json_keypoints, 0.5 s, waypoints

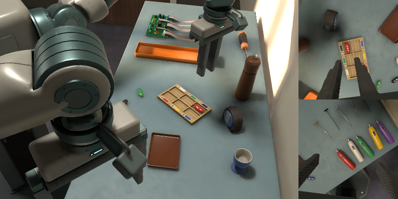R 598 77 286, 0 0 -100, 0 -100 0, 128. L 365 535 181, -1 0 -100, 4 -100 0, 28. Camera 825 9 733, -58 41 -71, 57 82 1
{"right": {"points": [598.2, 77.2, 405.5, 598.0, 150.9, 285.4, 597.9, 2.9, 285.7]}, "left": {"points": [365.7, 535.4, 301.0, 366.2, 510.9, 181.1, 364.1, 559.0, 180.9]}}

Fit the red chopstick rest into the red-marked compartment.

{"right": {"points": [597.9, 76.6, 405.7, 597.9, 150.5, 285.6, 597.8, 2.5, 285.8]}, "left": {"points": [365.3, 537.1, 170.5, 367.7, 513.6, 50.5, 362.3, 561.4, 50.6]}}
